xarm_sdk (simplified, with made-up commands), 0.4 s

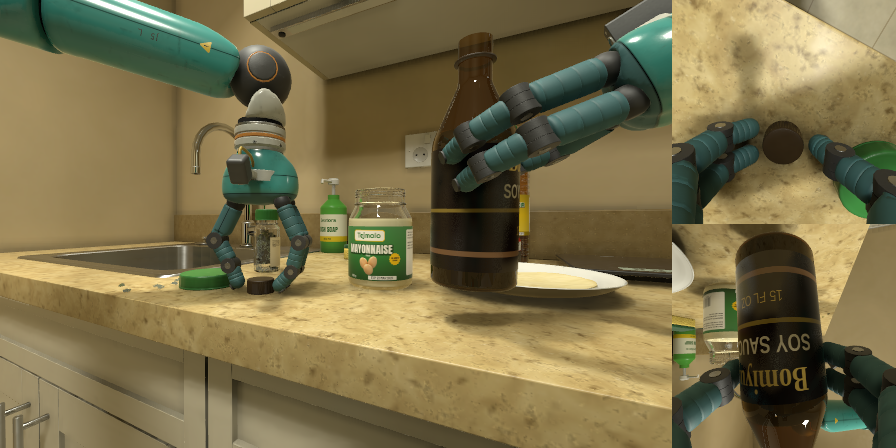R 459 59 128, 18 90 -40, -98 19 0, 56, tips 0 -38 145, 12 34 146, -12 36 146. L 469 300 19, -1 0 -100, -38 93 0, 38, tips 0 28 145, 12 -27 147, -12 -27 146. Camera 178 42 86, 88 47 -1, 47 -88 0
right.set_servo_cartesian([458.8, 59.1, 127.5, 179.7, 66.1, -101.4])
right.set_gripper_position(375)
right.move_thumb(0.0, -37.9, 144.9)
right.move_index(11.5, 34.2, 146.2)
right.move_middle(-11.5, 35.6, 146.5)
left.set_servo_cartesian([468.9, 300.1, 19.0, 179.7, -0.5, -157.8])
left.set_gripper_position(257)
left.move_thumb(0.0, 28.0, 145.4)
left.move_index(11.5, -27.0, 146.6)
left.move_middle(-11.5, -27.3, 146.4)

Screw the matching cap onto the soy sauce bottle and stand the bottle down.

right.set_servo_cartesian([458.5, 58.8, 128.7, 179.9, 66.2, -101.3])
right.set_gripper_position(277)
right.move_thumb(0.0, -8.0, 136.4)
right.move_index(11.5, 10.2, 140.5)
right.move_middle(-11.5, 10.6, 140.8)
left.set_servo_cartesian([469.1, 300.2, 16.7, 179.8, -0.4, -157.7])
left.set_gripper_position(155)
left.move_thumb(0.0, 19.8, 145.4)
left.move_index(11.5, -19.1, 146.5)
left.move_middle(-11.5, -19.3, 146.4)
